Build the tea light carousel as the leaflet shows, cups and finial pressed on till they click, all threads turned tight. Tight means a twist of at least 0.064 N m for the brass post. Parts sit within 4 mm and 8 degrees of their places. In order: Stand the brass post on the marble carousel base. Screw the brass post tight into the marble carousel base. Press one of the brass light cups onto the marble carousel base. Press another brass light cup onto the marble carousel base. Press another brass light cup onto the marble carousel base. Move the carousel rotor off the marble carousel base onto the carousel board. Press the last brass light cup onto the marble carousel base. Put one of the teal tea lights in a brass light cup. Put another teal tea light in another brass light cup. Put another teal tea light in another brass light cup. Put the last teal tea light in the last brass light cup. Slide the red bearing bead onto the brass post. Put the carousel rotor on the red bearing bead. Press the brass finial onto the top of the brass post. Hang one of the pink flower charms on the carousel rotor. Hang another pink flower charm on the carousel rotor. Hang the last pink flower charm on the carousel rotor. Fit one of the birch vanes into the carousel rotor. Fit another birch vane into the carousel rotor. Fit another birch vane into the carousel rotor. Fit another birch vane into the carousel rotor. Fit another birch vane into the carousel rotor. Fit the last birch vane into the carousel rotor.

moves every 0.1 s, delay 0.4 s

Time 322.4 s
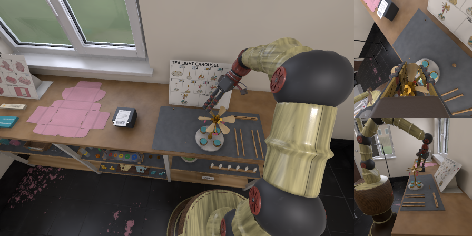C555 R539661377456587479562547563036e554550300

hold
hold
R501497499
R503491501
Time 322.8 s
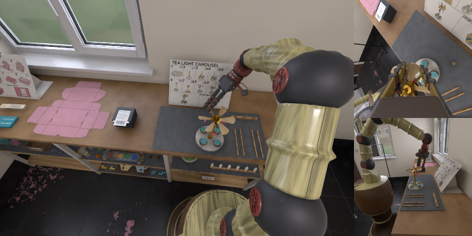C555 R540661377455587481565547560043e555550300

R505482503500500499540
R504469502502501494540
R500460498504502488540
R489460491507503480540
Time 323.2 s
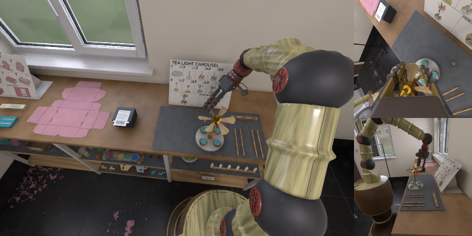C555 R540661377455587481565547560045e555550299

R481468485509504475540
R483475487509504475540
R491477493508504479540
R499482499505502486540
